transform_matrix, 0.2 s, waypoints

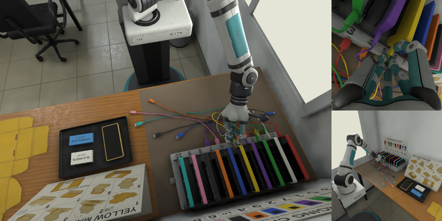R 705 248 910, 67 -17 -72, -29 -96 -4, 0, tips 0 -7 147, 37 -13 147, 7 0 149, 0 8 150, -7 0 150. Base. Camera 822 -38 1599, -38 6 -92, 20 98 -2
matrix: 0.686 -0.288 0.668 0.705 -0.239 -0.957 -0.167 0.248 0.687 -0.045 -0.725 0.910; gripper: 0.000; thumb: 0.000 -0.007 0.147; index: 0.037 -0.013 0.147; middle: 0.007 0.000 0.149; ring: 0.000 0.008 0.150; little: -0.007 0.000 0.150
base: 0.000 0.000 0.000

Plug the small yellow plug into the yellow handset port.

matrix: 0.640 -0.284 0.714 0.708 -0.236 -0.957 -0.170 0.249 0.732 -0.060 -0.679 0.912; gripper: 0.004; thumb: 0.000 0.004 0.141; index: 0.025 -0.008 0.142; middle: -0.008 -0.011 0.140; ring: 0.007 -0.010 0.140; little: 0.010 0.004 0.140
